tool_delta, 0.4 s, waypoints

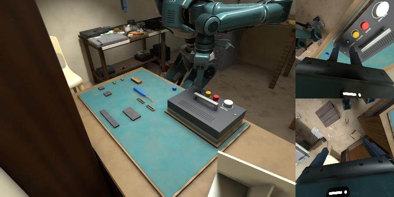R -167 170 1270, 0 100 0, 24 0 -97, 110. L 185 351 596, -1 100 -1, -37 -1 -93, 32. Base. Camera 477, -4 58 81, 100 6 0

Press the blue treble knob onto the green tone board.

R500500500 L388427548501499557500 B500500500
